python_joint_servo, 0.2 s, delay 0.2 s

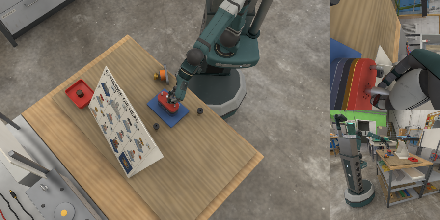R joints 36 1 106 22 -52, 499 -335 933, 3 -61 -79, 100 6 -1, 4, tips 18 33 124, 18 60 126, 7 45 62. Torso joints 356. Base. Camera 1072 -354 2137, -39 0 -92, -3 100 1
arm.servo_j([0.621, 0.017, 1.857, 0.387, -0.913])
arm.gripper.move(0.004)
arm.move_thumb(0.018, 0.033, 0.124)
arm.move_index(0.018, 0.060, 0.126)
arm.move_middle(0.007, 0.045, 0.062)
torso.move(0.356)
base.move(0.000, 0.000, 0.000)

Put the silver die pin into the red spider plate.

arm.servo_j([0.623, 0.019, 1.870, 0.354, -0.911])
arm.gripper.move(0.000)
arm.move_thumb(0.020, 0.050, 0.118)
arm.move_index(0.019, 0.042, 0.119)
